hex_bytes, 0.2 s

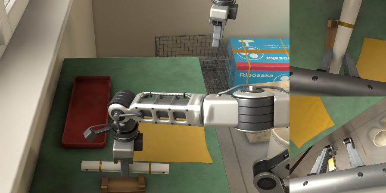R 223 602 1065, 0 100 0, 32 0 95, 44. L -50 790 715, 0 100 0, 5 0 100, 26. Base. Camera 1631, 0 61 79, 100 0 0

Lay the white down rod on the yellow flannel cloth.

8998749058007FEA11BDB7009A17A3801802AD3D9C800800800
